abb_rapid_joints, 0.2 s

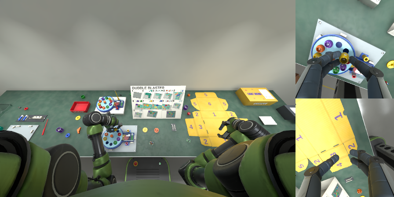R joints 57 -5 138 23 -98 153, 300 -481 912, 0 0 -100, -94 34 0, 26, tips 0 -23 146, 12 21 147, -12 21 147. L joints 18 -16 134 41 -111 110, 345 238 843, -1 3 -100, 34 -94 -3, 18, tips 0 18 145, 12 -17 146, -12 -17 147. Torso joints 569. Base. Head 0 54. Camera 104 -1 1565, 58 0 -81, 0 -100 0
T_ROB_R: MoveAbsJ [56.9,-5.4,137.6,23.0,-97.8,153.1], vmax, fine, tool0;
T_ROB_R: g_MoveTo 26.3;
T_ROB_R: Set_thumb [0.0,-22.7,146.0];
T_ROB_R: Set_index [11.5,20.5,146.7];
T_ROB_R: Set_middle [-11.5,20.9,146.9];
T_ROB_L: MoveAbsJ [17.6,-15.6,133.9,41.2,-110.5,109.7], vmax, fine, tool0;
T_ROB_L: g_MoveTo 18.1;
T_ROB_L: Set_thumb [0.0,18.1,145.2];
T_ROB_L: Set_index [11.5,-17.2,146.4];
T_ROB_L: Set_middle [-11.5,-17.1,146.6];
Set_torso [569.1];
Set_base [0.0,0.0,0.0];
Set_head [0.0,54.4];

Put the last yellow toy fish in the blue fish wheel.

T_ROB_R: g_MoveTo 26.2;
T_ROB_R: Set_thumb [0.0,-22.8,146.0];
T_ROB_R: Set_index [11.5,20.4,146.8];
T_ROB_R: Set_middle [-11.5,20.6,146.9];
T_ROB_L: MoveAbsJ [17.1,-16.1,134.0,41.5,-110.6,109.4], vmax, fine, tool0;
T_ROB_L: g_MoveTo 3.3;
T_ROB_L: Set_thumb [0.0,14.6,144.2];
T_ROB_L: Set_index [11.5,-14.2,145.4];
T_ROB_L: Set_middle [-11.5,-13.4,145.2];
Set_base [0.0,0.2,0.0];
